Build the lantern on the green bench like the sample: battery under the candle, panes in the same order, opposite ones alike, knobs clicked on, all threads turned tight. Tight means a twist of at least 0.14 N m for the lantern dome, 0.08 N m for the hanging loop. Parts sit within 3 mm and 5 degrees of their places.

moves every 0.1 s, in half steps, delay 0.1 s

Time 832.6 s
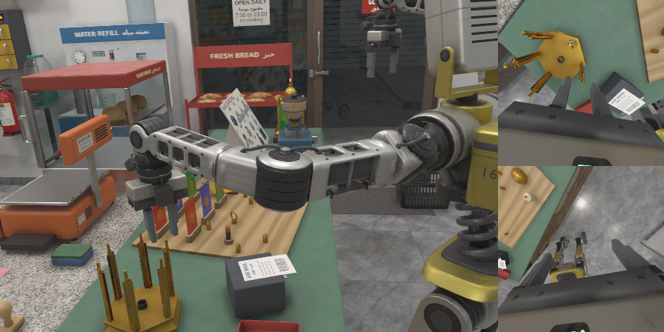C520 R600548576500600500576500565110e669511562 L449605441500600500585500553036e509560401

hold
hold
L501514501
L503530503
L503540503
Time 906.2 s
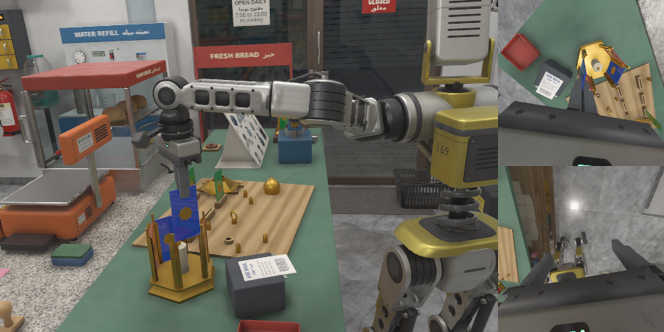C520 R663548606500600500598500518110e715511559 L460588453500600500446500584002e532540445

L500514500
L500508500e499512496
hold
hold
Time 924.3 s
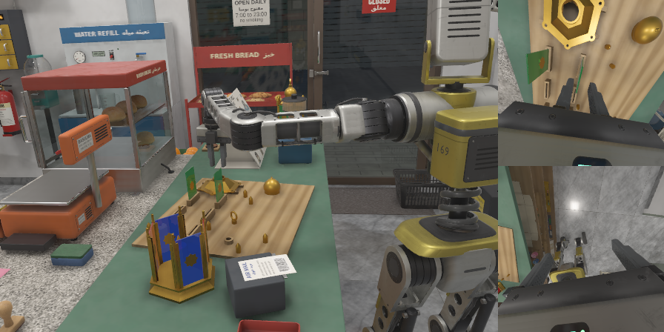C520 R663548606500600500598500518110e715511559 L469613567500600500595500469028e496567500

L497534500
L499538501
L500534500
L500528500
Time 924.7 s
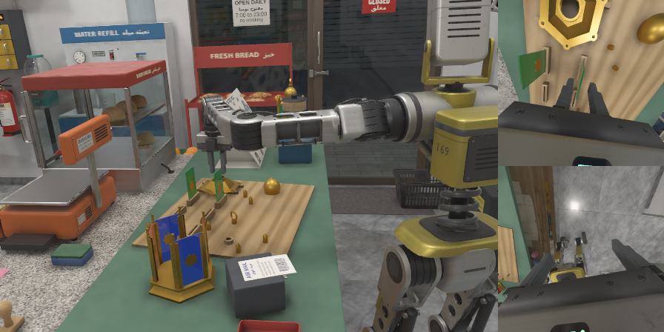C520 R663548606500600500598500518110e715511559 L469619567500600500595500469028e496567500

L500516500
hold
hold
L500500500500500500472
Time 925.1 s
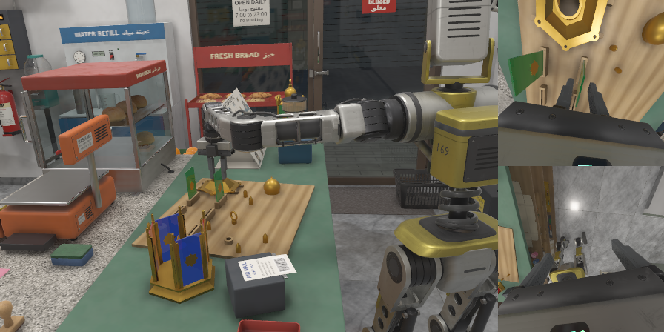C520 R663548606500600500598500518110e715511559 L469623567500600500595500469028e496568500

hold
hold
hold
hold
hold
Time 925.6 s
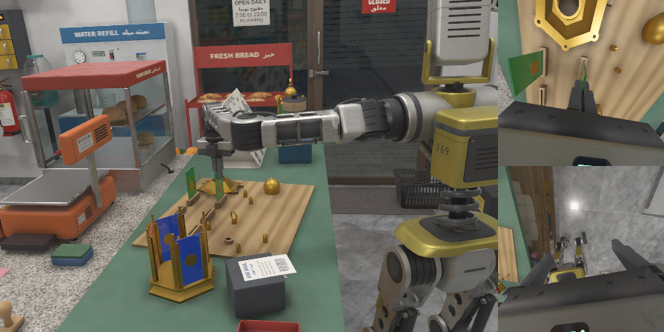C520 R663548606500600500598500518110e715511559 L469623567500600500595500469002e496568500

L500484500
L499466499
L496452484500494500500
L492446464499488501500
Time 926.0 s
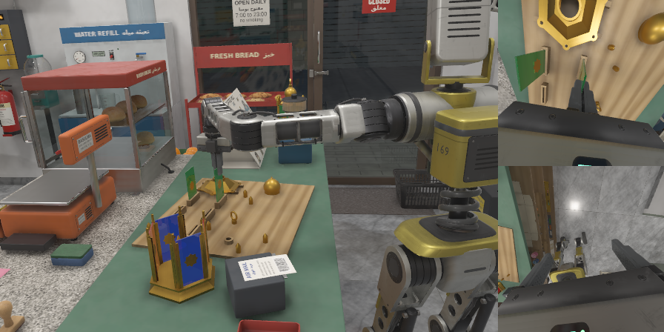C520 R663548606500600500598500518110e715511559 L469618567500600500595500470002e496567500

L486446437499478501500
L481452414500470500500
L480456401501466499500e516468420
L479456400500466500500e522470426
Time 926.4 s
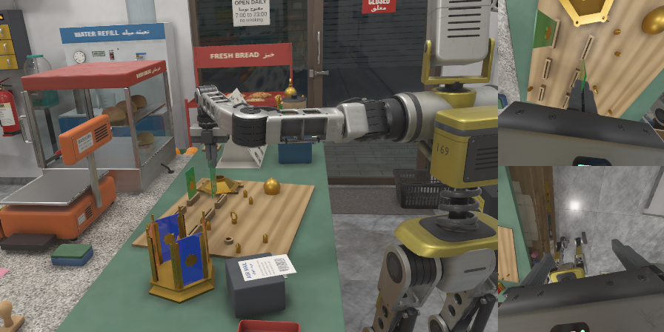C520 R663548606500600500598500518110e715511559 L466607551499600500599501488002e497561489

L479456400499464499500e526474430
L479456400499464499500e527476437
L479456400500466500500e528480442
L478456399500466500500
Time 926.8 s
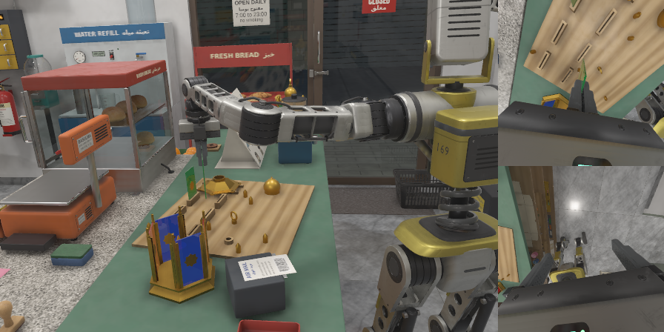C520 R663548606500600500598500518110e715511559 L461598529500600501599500515002e502556473

L479456400499464499500e532470455
L479458400499464499500e536454459
L479456400499466501500e537448466
L479456400499466501500e534458472
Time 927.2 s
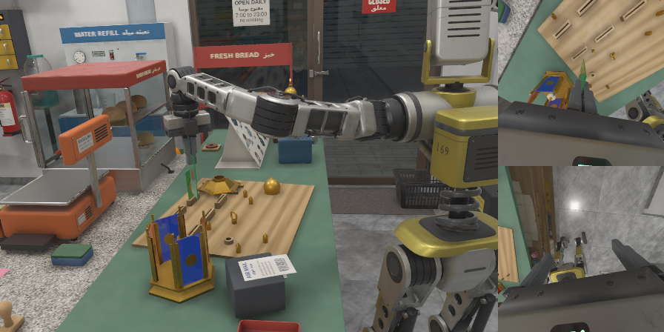C520 R663548606500600500598500518110e715511559 L456588507500600500591500541002e510549463

L479462400500466500500e531460480
L476472397500464500500
L476484394499462501500
L478492393499462501500
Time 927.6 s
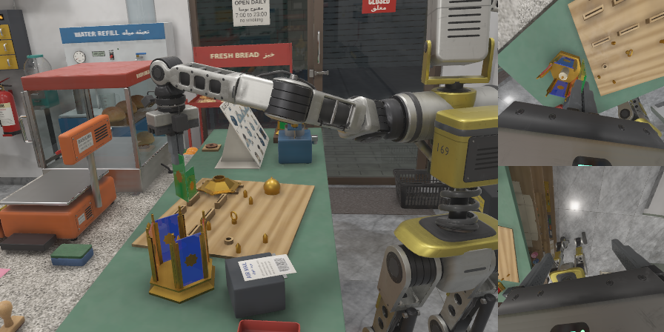C520 R663548606500600500598500518110e715511559 L452581485500600500577500563002e517540458

L476498391500462500500
L475500393500464500500
L477502401497466500500
L481504414497470500500
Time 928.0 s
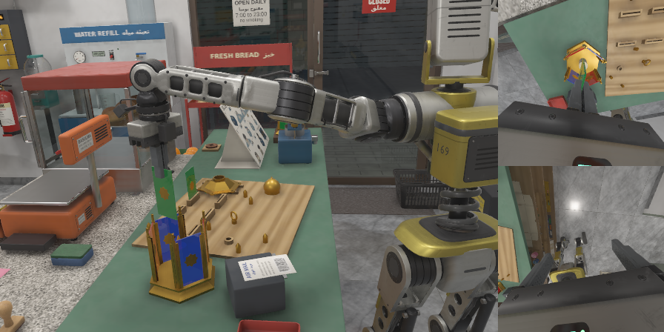C520 R663548606500600500598500518110e715511559 L447580464500600501559499581002e518540457

L490510447499482501500
L494516478499492501500
hold
L499504501
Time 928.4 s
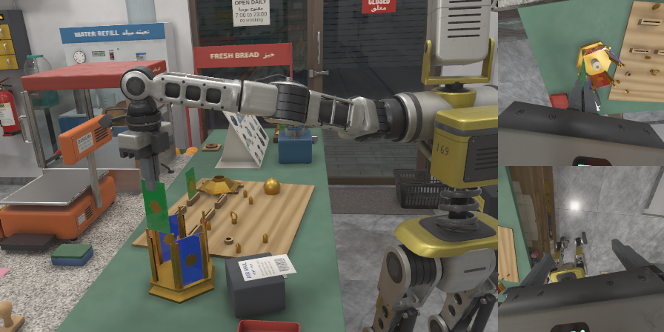C520 R663548606500600500598500518110e715511559 L445582451500600500546500589002e515542458

hold
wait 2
L501506501
L504510502
L503514500503500500500
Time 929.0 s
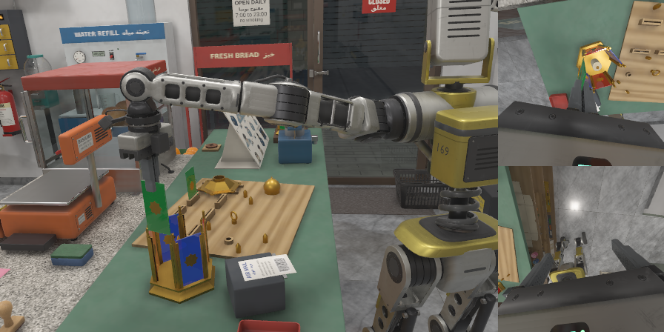C520 R663548606500600500598500518110e715511559 L445583452500600500546500589002e516542458

L501514501
L499516501
L500514500
L500514500
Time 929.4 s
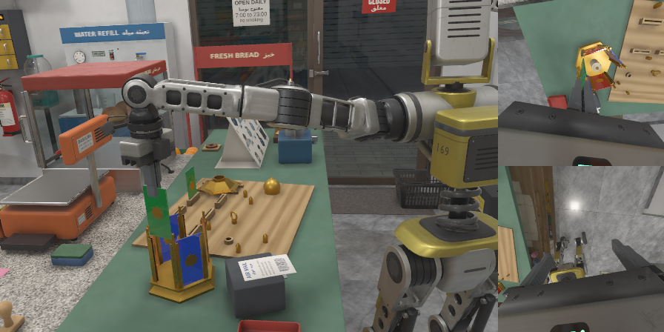C520 R663548606500600500598500518110e715511559 L445586452499600501546499589002e516544456

L500514500
L500514500
L500518500
L499520499
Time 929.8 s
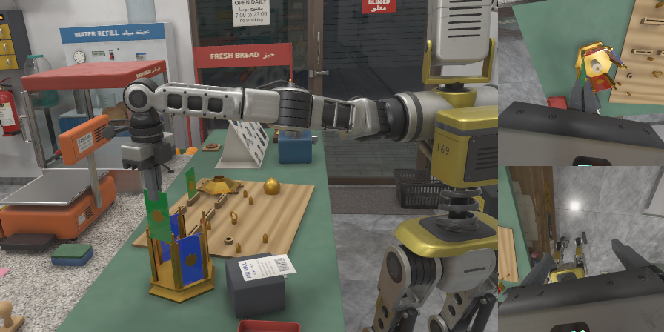C520 R663548606499600500598501518110e715511559 L445588452499600501546500589002e517545456

hold
hold
L497514500
L499506499
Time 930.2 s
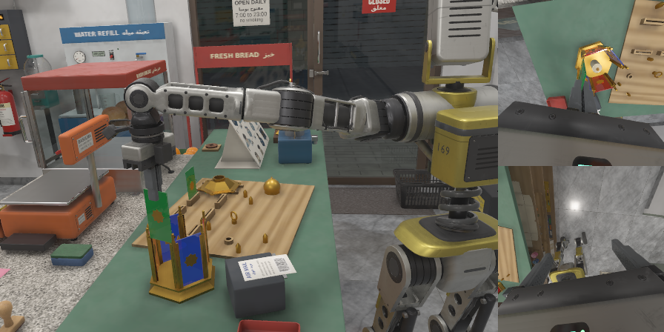C520 R664548606499600500598501518110e715511559 L445588452498600501546500589002e517545455

L500500500499502499500
L500494500
L500492500
hold
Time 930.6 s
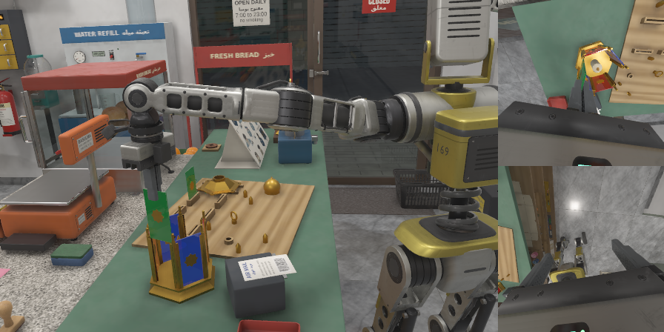C520 R663548606500600500598500518110e715511559 L445588452499600500547500588002e517544456

hold
hold
hold
L500500500500498500500
L499504499
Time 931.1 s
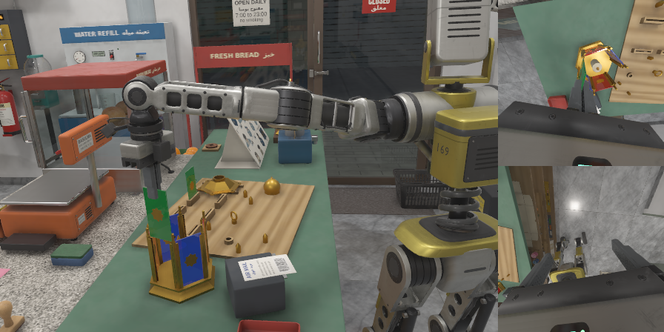C520 R663548606500600500598500518110e715511559 L445587452499600500546500589002e517544456

L499508499501498501500
L499510499
L501510499
L500510500
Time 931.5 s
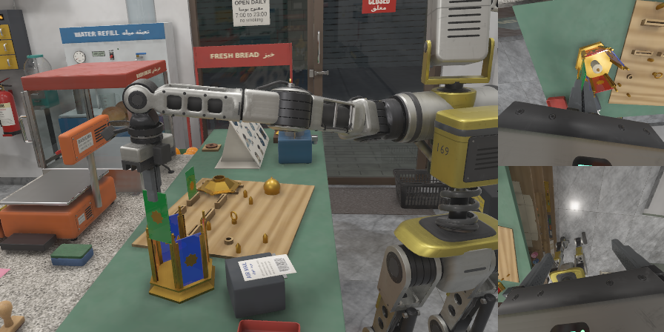C520 R663548606500600500598500518110e715511559 L445589452499600501545500589002e517545456

L500508500
hold
hold
hold
L500514500
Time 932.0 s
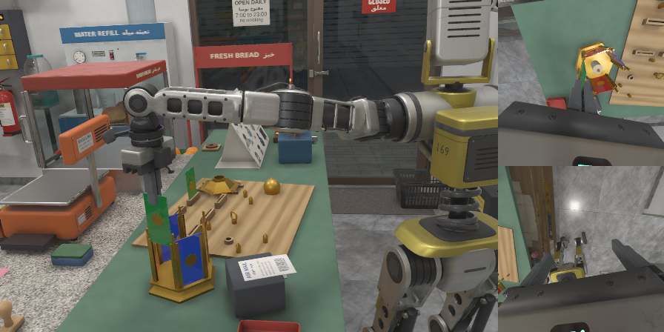C520 R663548606500600500598500518110e715511559 L445590452499600501545500589002e517545455

L500532500
L500550500e503528486
L500562500
L500568500
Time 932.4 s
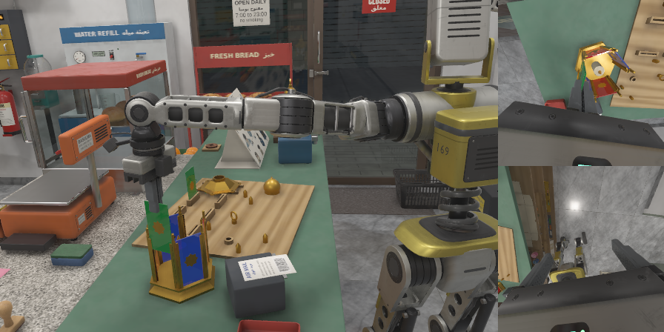C520 R663548606500600500598500518110e715511559 L445596452499600501545500589002e517549453

L500568500
L500562500
L501556501
L500540500
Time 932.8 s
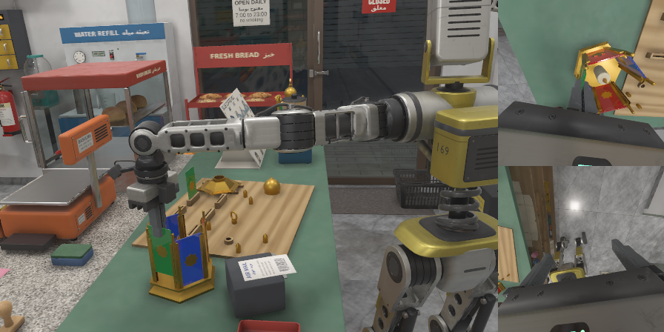C520 R663548606500600500598500518110e715511559 L445611452499600501545500589002e518555451

L500522500
L500508500
hold
L500504500
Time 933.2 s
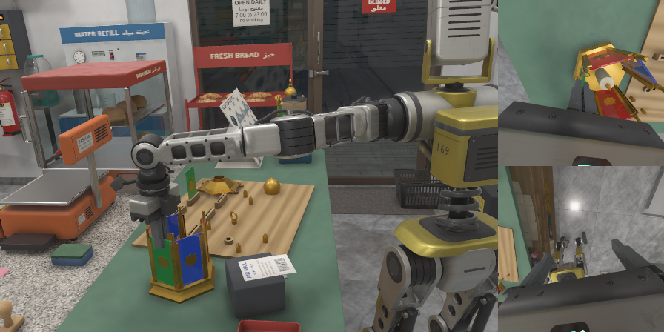C520 R663548606500600500598500518110e715511559 L445616452499600501545500589002e518557451

hold
L500500500
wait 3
L500502500500500500514
hold
hold
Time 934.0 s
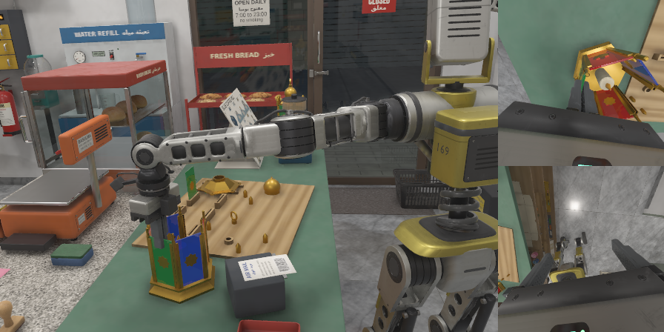C520 R663548606500600500598500518110e715511559 L445617452499600501545500589015e518557451

hold
L500498500
L500488500
L500472500
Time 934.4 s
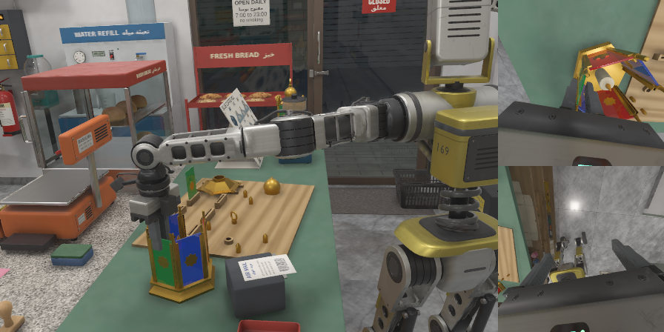C520 R663548606500600500598500518110e715511559 L445617452499600501545500589016e518557451

L501450510500504500500
L500434524500508500512
L500446554500518500500
L500470586500528500500
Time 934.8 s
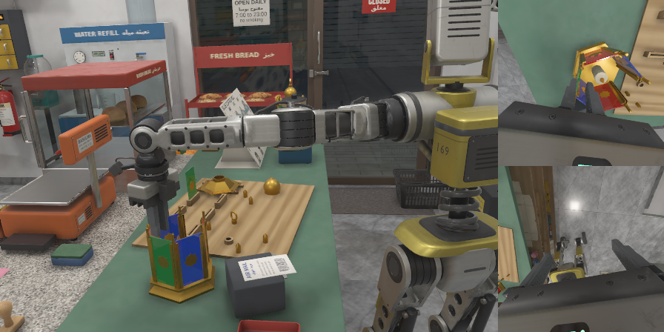C520 R663548606500600500598500518110e715511559 L445607454499600501548500588028e518552452

L501490608499534499500
L501502613499538499500e481500523
L502506615500538500500e475510526
L501506613500538500500
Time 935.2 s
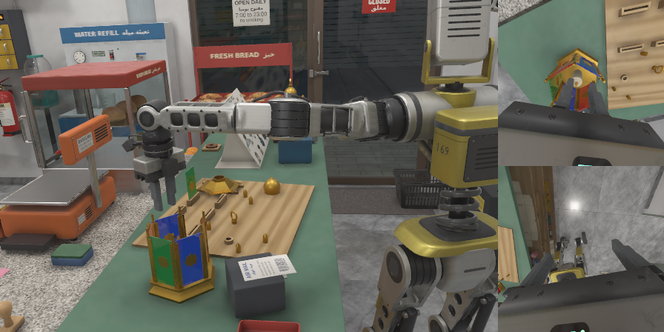C520 R663548606500600500598500518110e715511559 L445603475499600500568500574028e515550456

L501508613500538500500
L502508615500538500500
L501506616500538500500
L501506616500538500500e463522561
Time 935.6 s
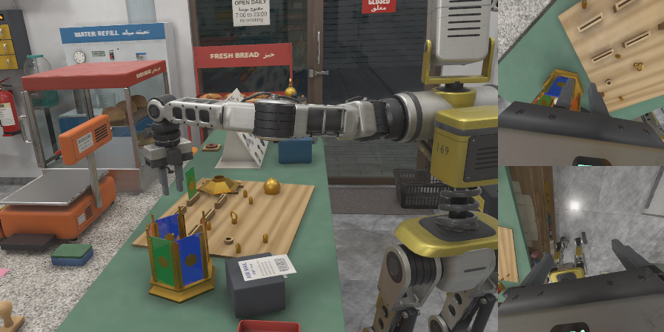C520 R663548606500600500598500518110e715511559 L445604500499600500586501551028e508551464

L501508613500538500500e463528566
L501506613500536500500e466532572
L501506613500536500500
L502506615500538500500
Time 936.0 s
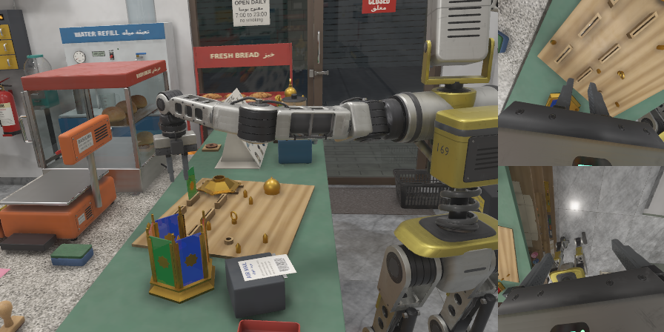C520 R663548606500600500598500518110e715511559 L445606526499600500597501525028e500557479

L502508615500538500500
L499508615500538500500
L499506615500538500500
L501506613501538501500
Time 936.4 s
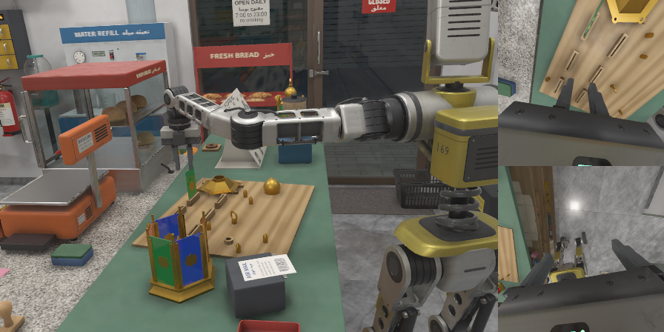C520 R663548606500600500598500518110e715511559 L445607551500600500600500496028e496566501

L501510599501532501500
L501514578500524500500
L498518545499516501500
L498520515500506503500
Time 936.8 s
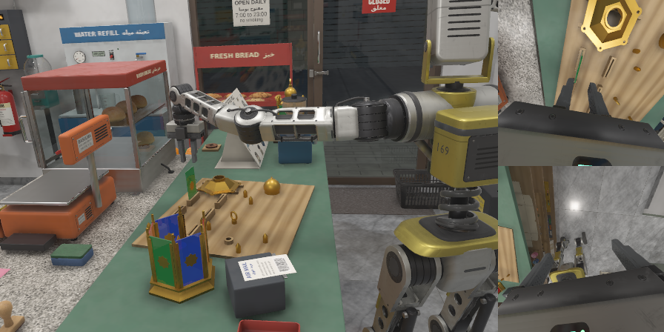C520 R663548606500600500598500518110e716511559 L446610572501600500596499472028e499568526

L497516500
hold
hold
hold
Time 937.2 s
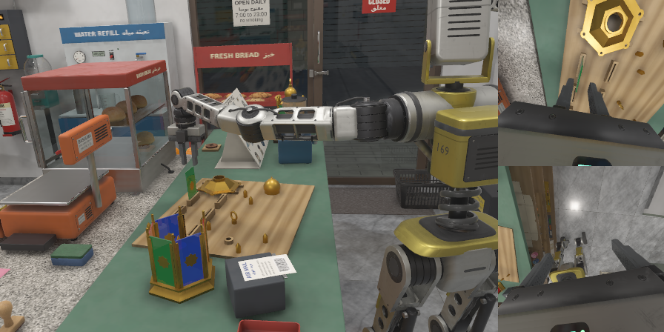C520 R663548606500600500598500518110e715511559 L446613574500600500595500470028e500569528

hold
L499510501
L499524501
L500534503
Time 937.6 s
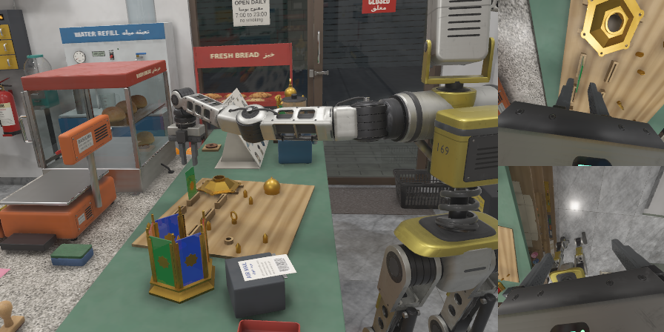C520 R663548606500600500598500518110e715511559 L445613574500600500595500470028e500569528

L499538501
L499536501
L500528500
L501516501
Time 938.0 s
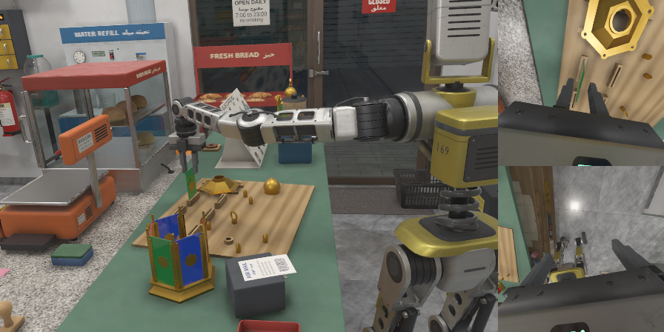C520 R663548606500600500598500518110e715511559 L445621574500600500595500470028e500572528

L500504500
hold
L500500500500500500472
L500500500
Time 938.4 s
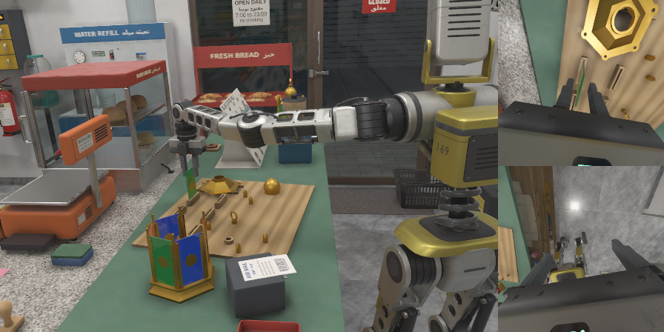C520 R663548606500600500598500518110e715511559 L445623574500600500595500470028e500573527

hold
hold
hold
hold
L500488500
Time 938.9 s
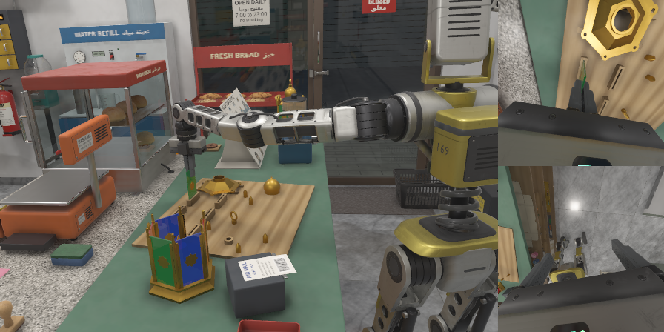C520 R663548606500600500598500518110e715511559 L445623574500600500595500470002e500573527

L500474500
L499460499
L499454490500496500500
L495454459500482500500
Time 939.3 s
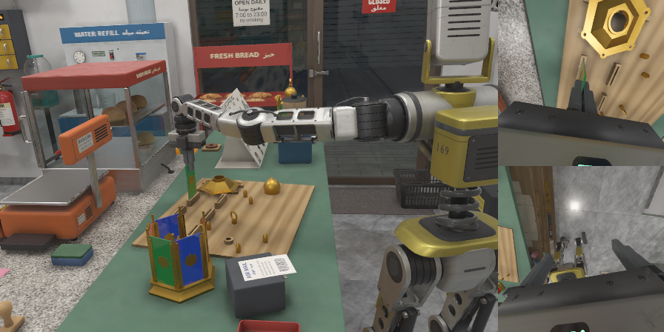C520 R663548606500600500598500518110e715511559 L445617574500600500595500470002e500571528

L492456423500466500500
L492458402501458499500
L492460399501456499500
L492460399499456499500
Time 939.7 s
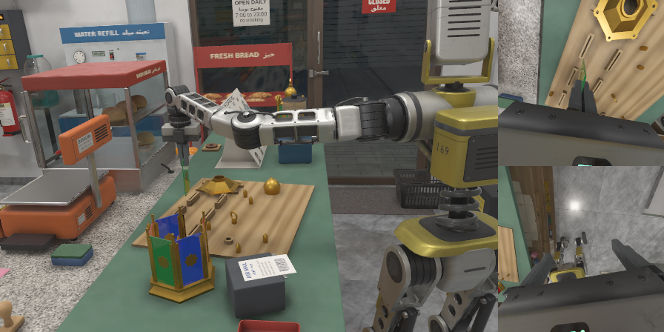C520 R663548606500600500598500518110e715511559 L444607557499600500600501495002e496569512

L492460399499456499500
L492460399500456500500
L494460399500456500500
L506460400500458500500e516472420
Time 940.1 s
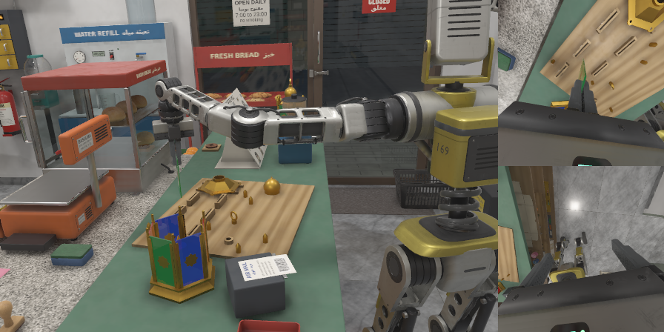C520 R663548606500600500598500518110e715511559 L442598535499600500596501528002e496563494

L516462402500460500500e522474420
L524466402500460497500e532466416
L531466401500460497500e542454415
L535464402500462500500e555436417
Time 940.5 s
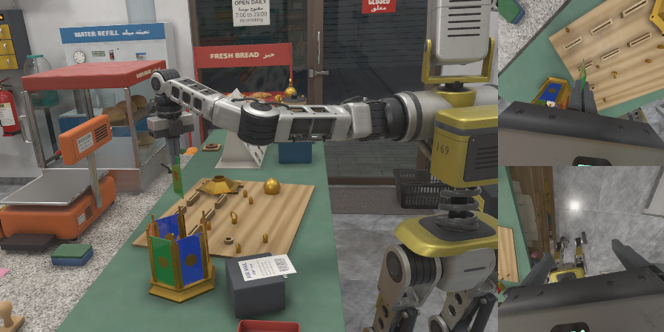C520 R663548606500600500598500518110e716511559 L446590514500600500583500556002e501556476

L535462402500462500500e555440430
L534462404500462500500e559444440
L532468405500462500500e559456446
L531478409499464499500e552478453
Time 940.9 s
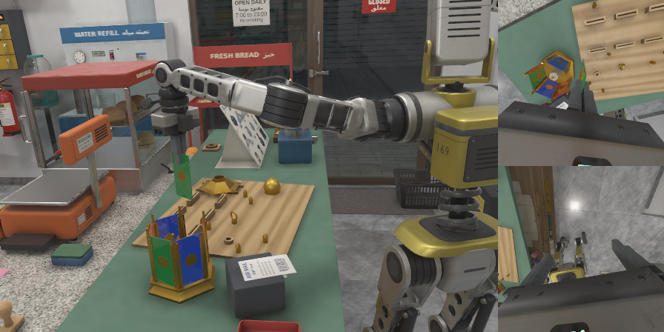C520 R663548606500600500598500518110e715511559 L454583492499600500563501578002e514543459

L529490419501468499500
L518506451501480499500
L506514483499492499500
hold
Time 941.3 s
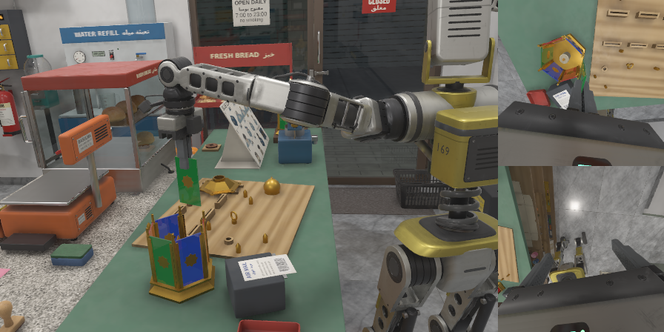C520 R663548606500600500598500518110e715511559 L459582479500600501546499589002e524541450

hold
hold
hold
hold
L500506500
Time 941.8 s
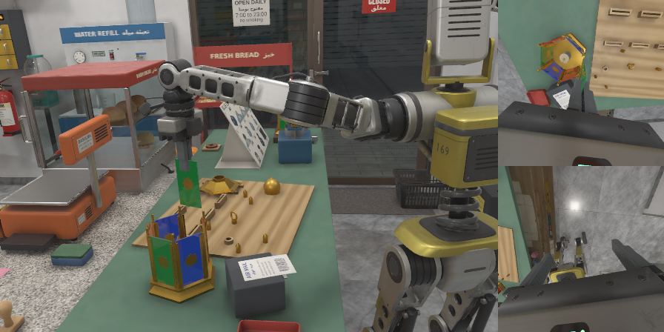C520 R663548606500600500598500518110e715511559 L459582479500600500546500589002e524541451

L499512499
L499516499
L500516500
L501516501
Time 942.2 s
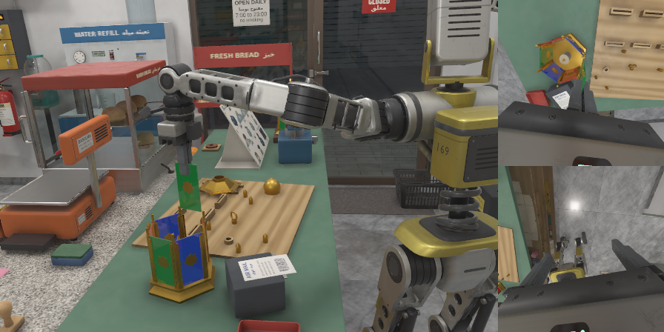C520 R663548606500600500598500518110e715511559 L458585479500600500546500589002e524542450

L500516500
L500516500
L500516500
L500514500
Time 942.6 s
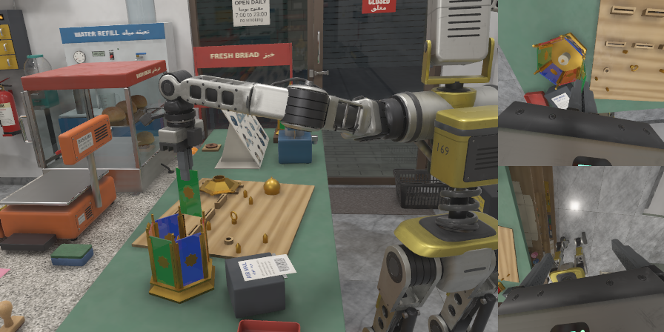C520 R663548606500600500598500518110e715511559 L459589479500600500546500589002e524543450

L500512500
L500508500
hold
hold
